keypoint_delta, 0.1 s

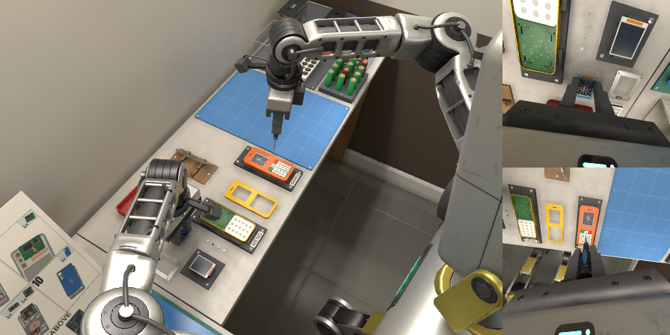R 75 592 577, 0 100 0, 16 0 99, 16. L -131 741 387, 0 100 0, -51 1 -86, 29. Base. Camera 759, 2 79 61, 100 -3 0

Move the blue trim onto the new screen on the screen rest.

R500500500503500516498500484 L500502500 B500500500
